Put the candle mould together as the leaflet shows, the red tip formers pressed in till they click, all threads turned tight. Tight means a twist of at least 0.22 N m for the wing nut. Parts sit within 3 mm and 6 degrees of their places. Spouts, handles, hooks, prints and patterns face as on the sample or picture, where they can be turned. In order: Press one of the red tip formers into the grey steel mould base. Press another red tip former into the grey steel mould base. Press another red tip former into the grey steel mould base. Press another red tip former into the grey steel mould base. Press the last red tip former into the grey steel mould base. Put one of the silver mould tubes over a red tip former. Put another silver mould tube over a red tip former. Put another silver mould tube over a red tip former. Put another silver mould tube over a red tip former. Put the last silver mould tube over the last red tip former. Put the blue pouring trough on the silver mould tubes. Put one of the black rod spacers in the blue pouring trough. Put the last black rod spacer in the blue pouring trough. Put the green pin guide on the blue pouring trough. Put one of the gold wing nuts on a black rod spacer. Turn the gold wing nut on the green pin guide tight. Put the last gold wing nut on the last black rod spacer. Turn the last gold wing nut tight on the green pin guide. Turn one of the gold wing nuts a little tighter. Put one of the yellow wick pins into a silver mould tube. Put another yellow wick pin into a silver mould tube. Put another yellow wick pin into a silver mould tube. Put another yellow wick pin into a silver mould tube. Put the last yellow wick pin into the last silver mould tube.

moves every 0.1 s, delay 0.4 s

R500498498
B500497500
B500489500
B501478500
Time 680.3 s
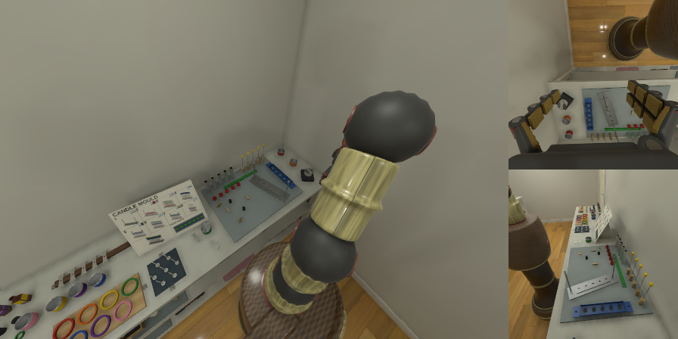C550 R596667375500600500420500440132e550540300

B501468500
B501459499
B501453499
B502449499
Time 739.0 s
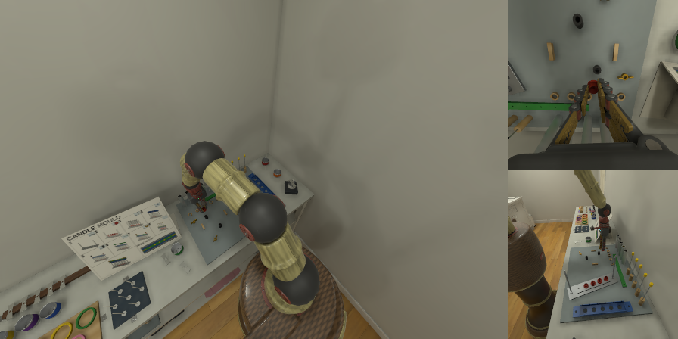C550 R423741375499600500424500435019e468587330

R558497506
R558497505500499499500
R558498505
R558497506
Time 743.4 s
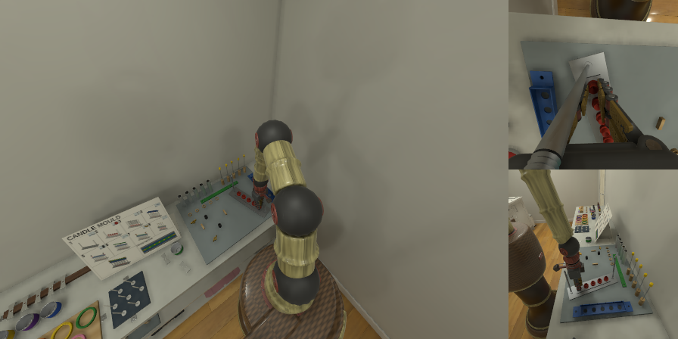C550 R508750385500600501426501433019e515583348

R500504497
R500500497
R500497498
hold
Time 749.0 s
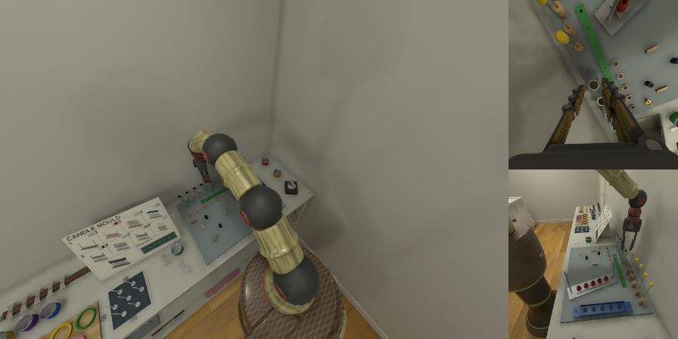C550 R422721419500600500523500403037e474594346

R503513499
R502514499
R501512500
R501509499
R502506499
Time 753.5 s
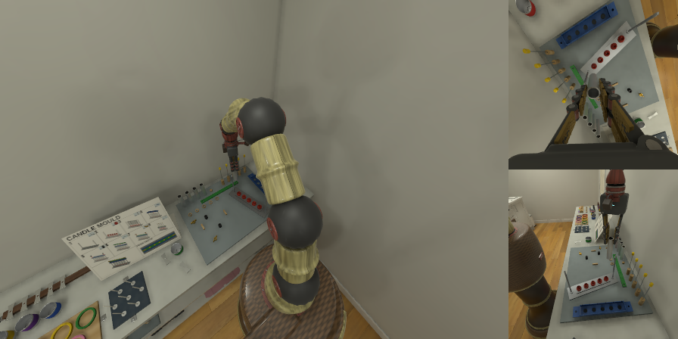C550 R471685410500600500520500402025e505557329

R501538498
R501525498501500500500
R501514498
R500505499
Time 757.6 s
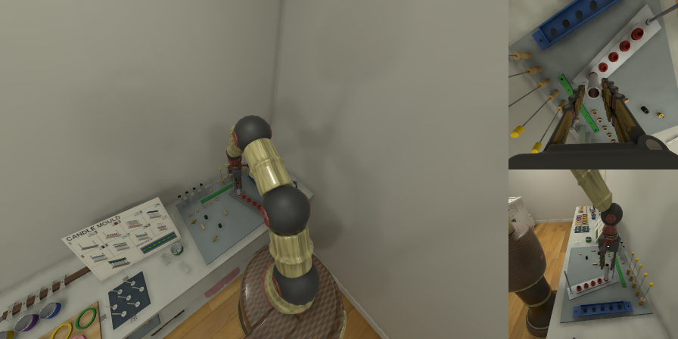C550 R474725409500600500520500402036e499577344

R496460499
R490460499
R484465499
R476479500
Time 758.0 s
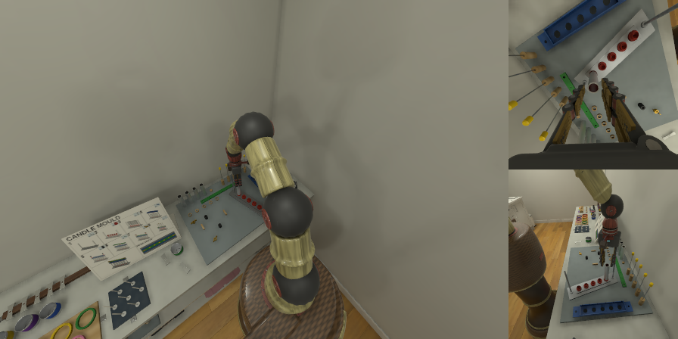C550 R474717409500600500520500402036e501573341

R468493501500501500500
R459506501
R452511501500501500500
R448514500500501500500
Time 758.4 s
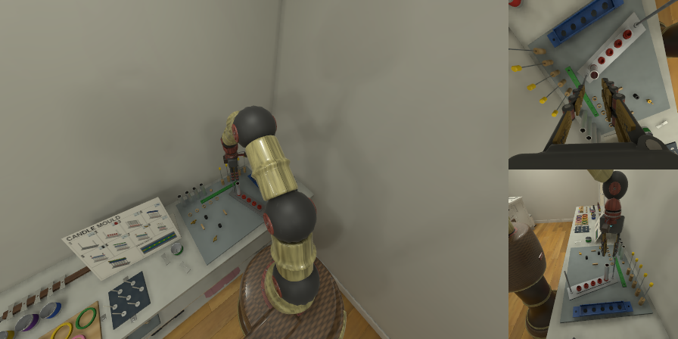C550 R468702410500600500520500402036e501565336

R446514500
R446514500501501501500
R447514501
R449514501500501501500
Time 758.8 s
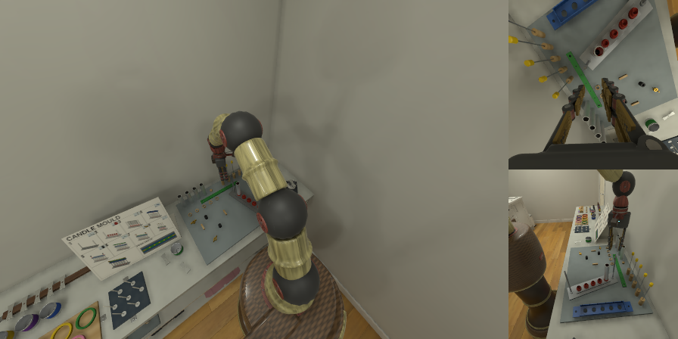C550 R451705410501600500518500402036e493570337

R451514501500501501500
R461517501
R472519501501501501500
R487516500
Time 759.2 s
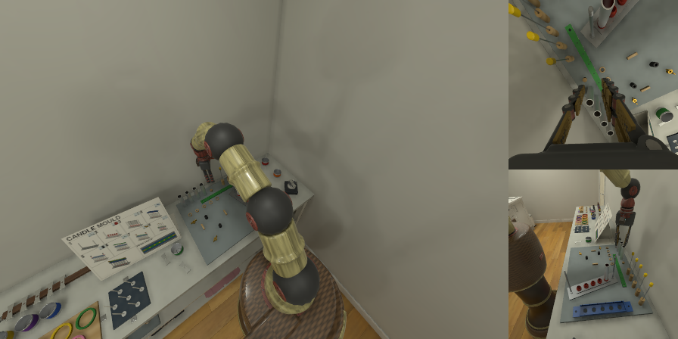C550 R429711411501600500517500401036e480580339

R496510500
R501504500
R502500500
hold
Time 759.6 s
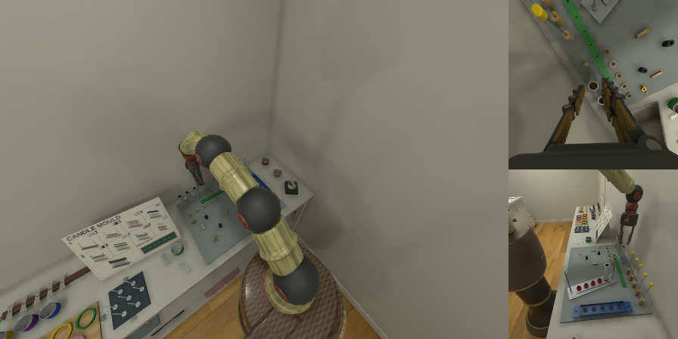C550 R414719411501600500516500401036e471592341

hold
hold
hold
hold
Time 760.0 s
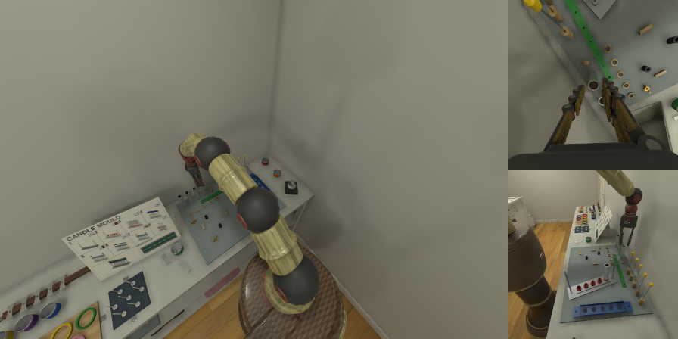C550 R413721411501600500516500401036e469594342

R503498500
hold
R503498500
hold
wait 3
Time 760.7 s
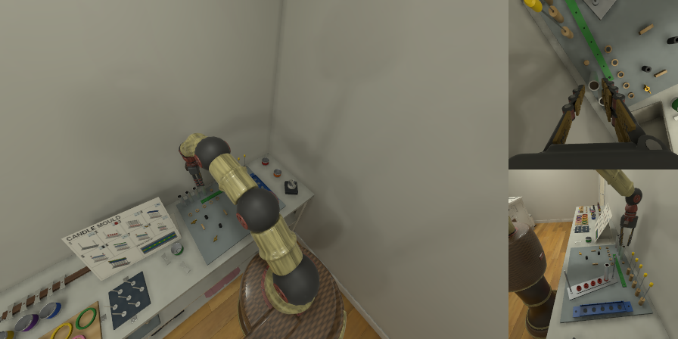C550 R413721411501600501516500401036e469594342

hold
R501501499
R501505499
R501510498
R501514498
R501515498
R502513499
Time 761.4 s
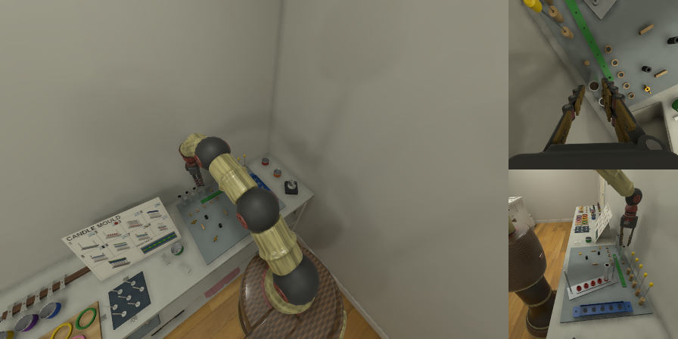C550 R413722411501600501516500401036e469594342

R502509500
R502507499
hold
hold
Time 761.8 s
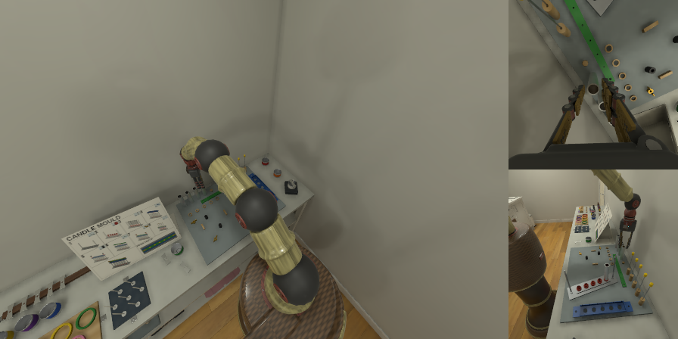C550 R413728411501600500516500401036e468598343

hold
hold
R502499500500500500483
hold
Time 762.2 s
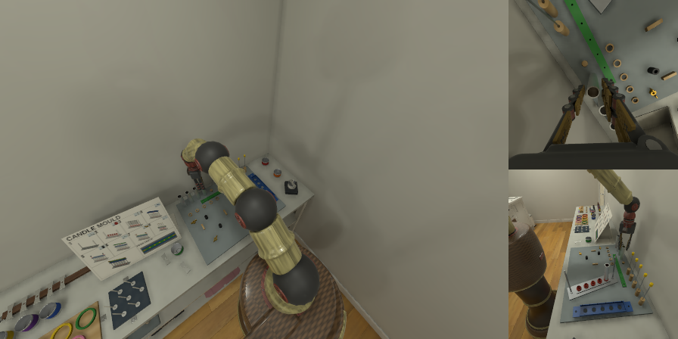C550 R413731411501600500516500401036e467600344

R502499500
hold
hold
hold
hold
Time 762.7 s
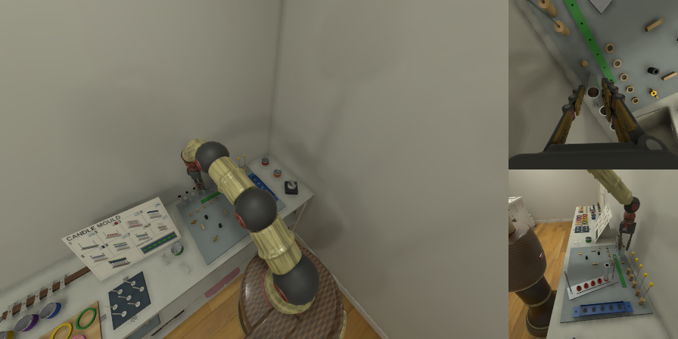C550 R413731411501600500516500401036e467600344

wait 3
R501494499
R501489499
R502479500500500501493
R504473499
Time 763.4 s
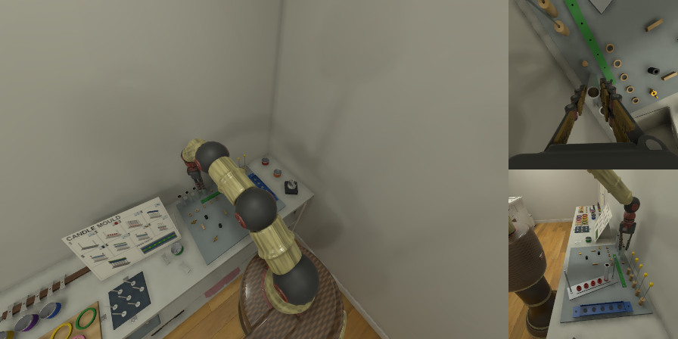C550 R413731411501600501516500401026e467600344

R511465498
R520461497
R533461496500501500500
R543465495
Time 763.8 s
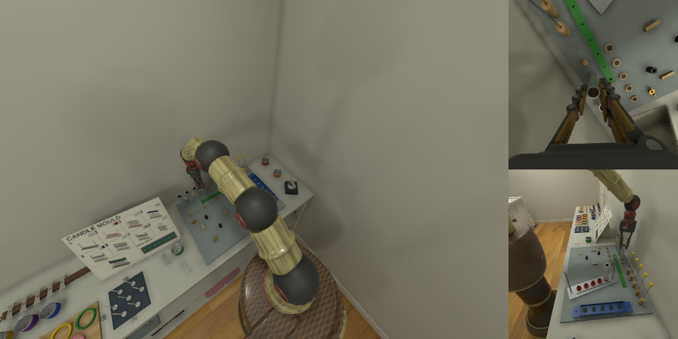C550 R413728411500600501516501401025e468598343

R548468495499502499500
R549469494
R549470494499501499500
R548469494
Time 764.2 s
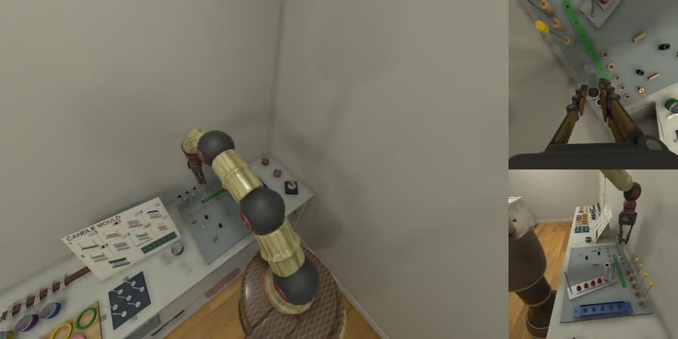C550 R420713410500600501515501401025e475585339

R548469494499501499500
R548469494500502499500
R549469494
R548469494499501500500
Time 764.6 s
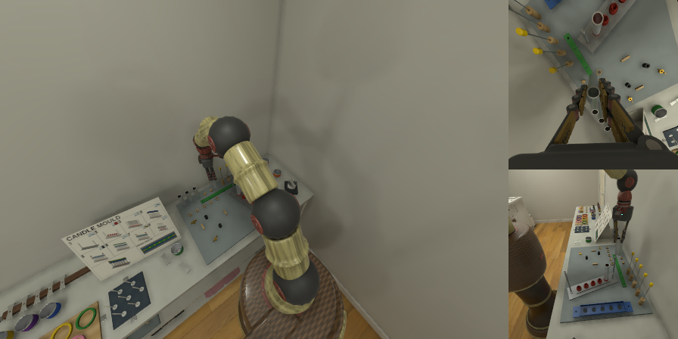C550 R439701408500600501513501401025e486571334

R543472495499501500500
R538477495
R531486496500501499500
R525497497
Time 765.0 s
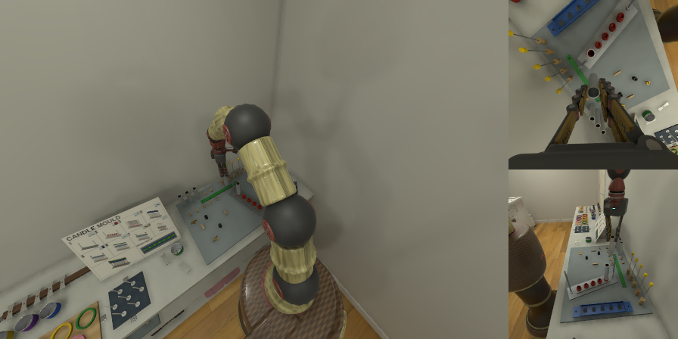C550 R458689406500600501512501401025e499559328

R519514497
R515529498500501499500
R511543497
R508549498
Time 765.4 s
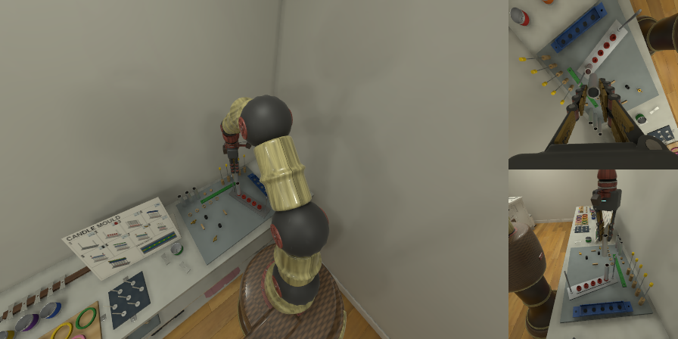C550 R474680404499600501510501401025e507552322

R506552498
R504549498
R503542497
R501533498
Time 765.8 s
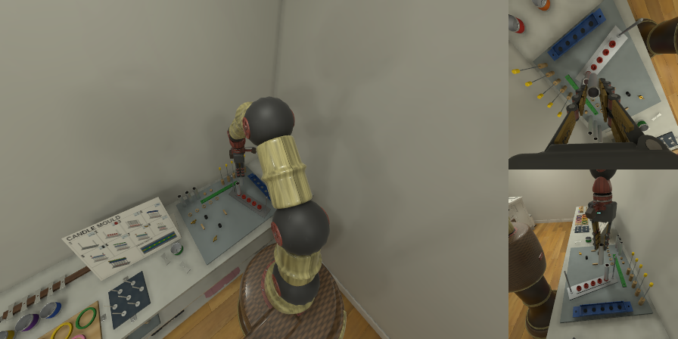C550 R480691404500600500509500400025e508556327

R500522499
R500512499
R500504499
hold
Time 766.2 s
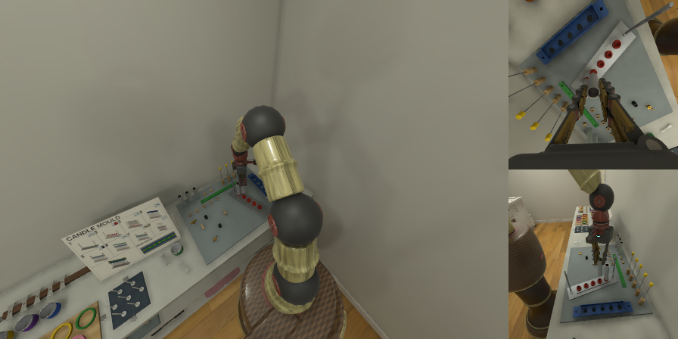C550 R482712403500600500509500400025e506566335

hold
hold
hold
R500498498
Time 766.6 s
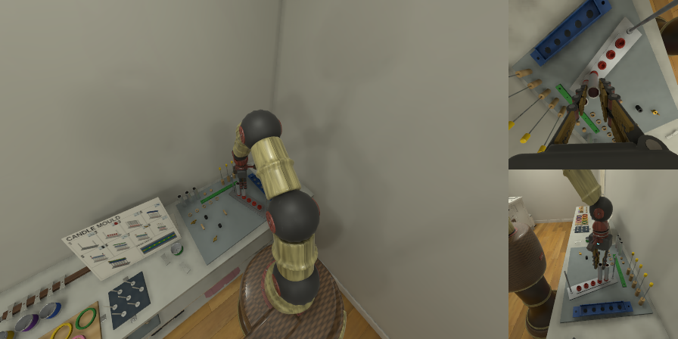C550 R482719403500600501509501400025e505570338

R499498498
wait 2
R500498498
hold
Re496502507
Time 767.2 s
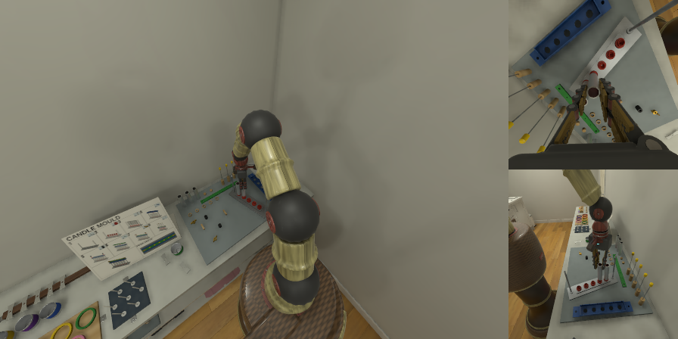C550 R482719403500600501509501400025e505570338

hold
hold
hold
hold
R501502499
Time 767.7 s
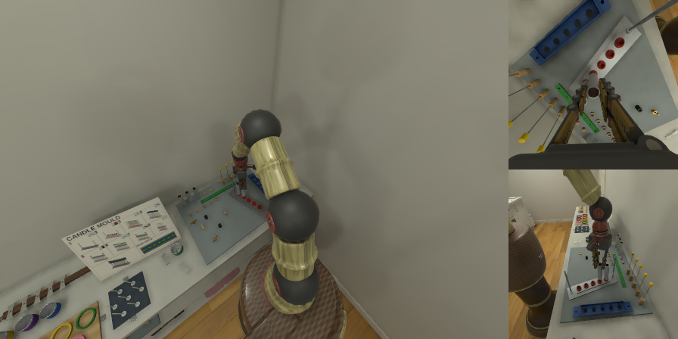C550 R482719403500600500509500400025e504569338

R501505500
R501507500
R500505500
R500505498
R500505498
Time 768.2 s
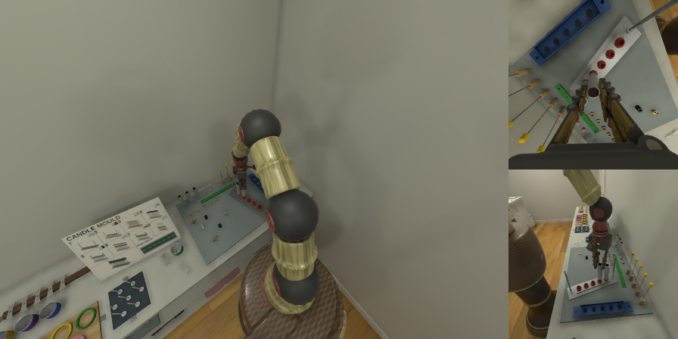C550 R482720403500600501509501400025e504570339

R500505499
R500504499
hold
hold
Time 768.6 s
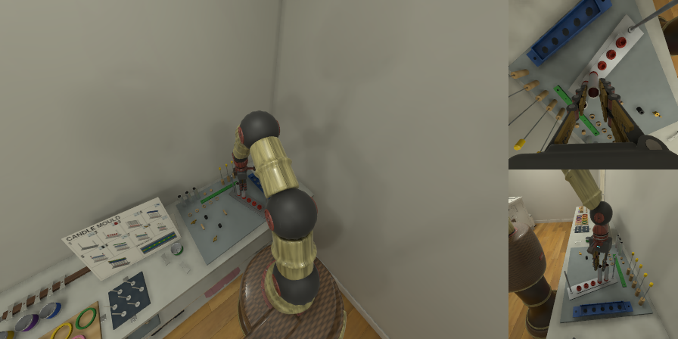C550 R482723403500600500509500400025e504572340

hold
R501499499500500500511
R501498499
hold
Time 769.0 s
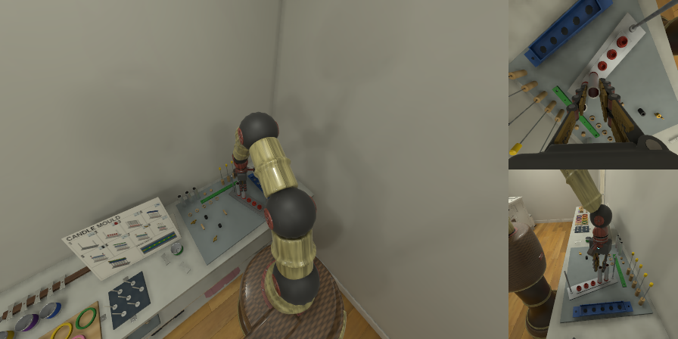C550 R482725403500600500509500400025e504573341

hold
hold
R500498498
R500494498
R500488499
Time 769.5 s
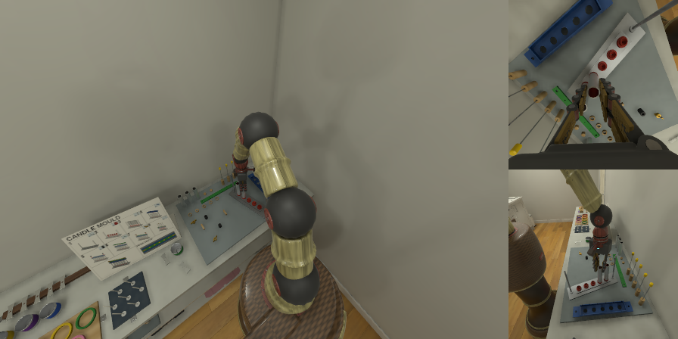C550 R482725403500600500509500400026e504573341

R500480499
R498475499
R491471499
R482470499500499500500
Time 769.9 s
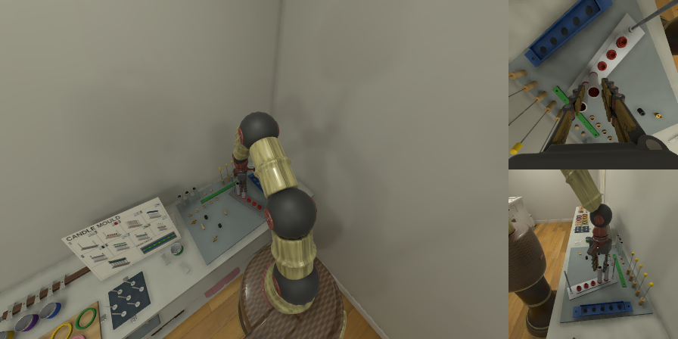C550 R482724403500600500509500400036e504573341

R466475499500498500500
R453483499500497500500
R445492498500497500500
R444499498500497500500
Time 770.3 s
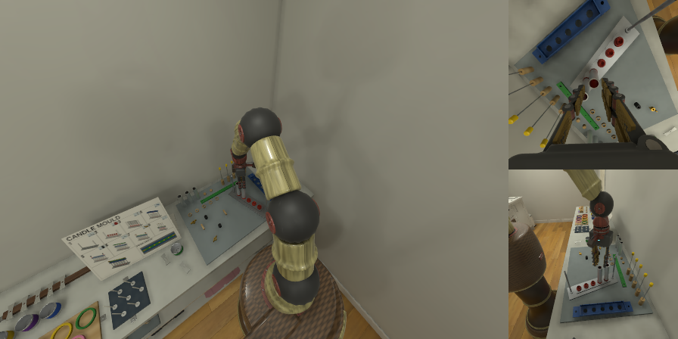C550 R480714403500600501509501400036e504567337

R444502499
R445504499500497501500
R445506498500497501500
R445507498500497501500
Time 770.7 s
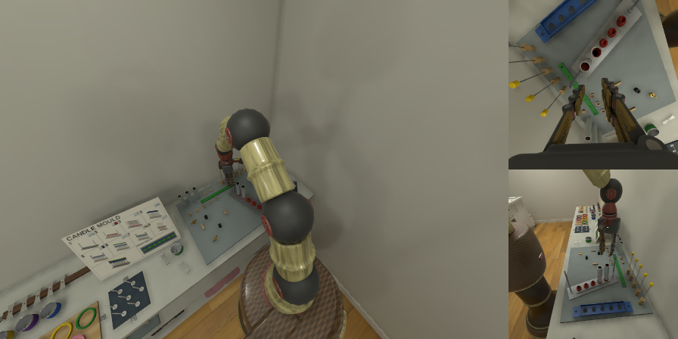C550 R460708403501600501513500401036e497566334

R445508499500497501500
R446508500500497501500
R448510499500497501500
R450511499
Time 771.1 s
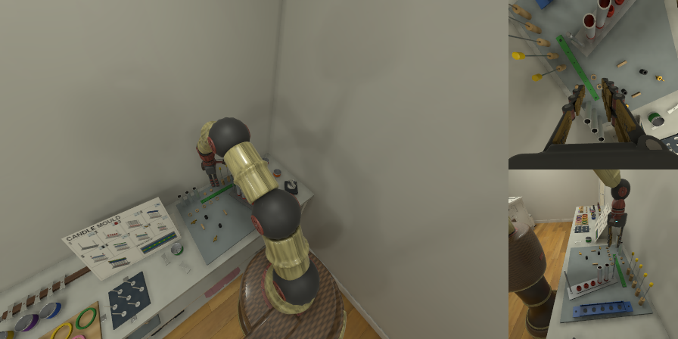C550 R437711403501600500517500401036e485573335

R458512499501498501500
R468512500
R482510500
R493507501500499502500
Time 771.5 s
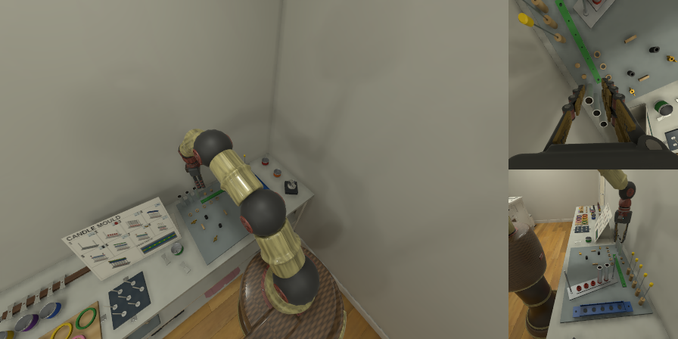C550 R415715403501600500521499402036e472584336

R500503500
R502500500500500501500
hold
hold
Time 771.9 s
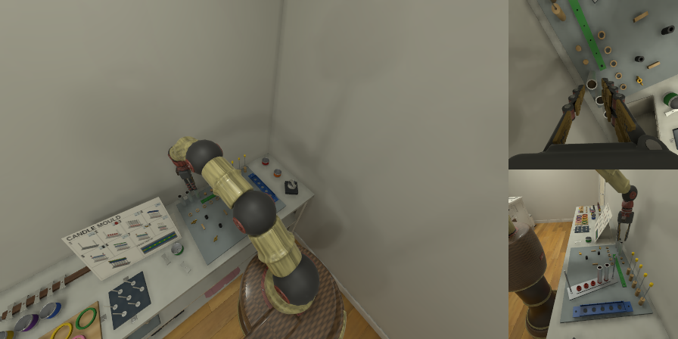C550 R403720402501600500522500403036e465593337

R501499499
hold
hold
hold
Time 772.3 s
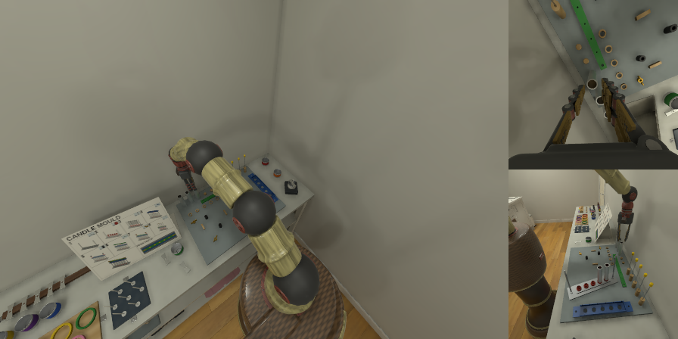C550 R402721403500600500523500403036e464594338

R503498500
R504498501
hold
hold
hold
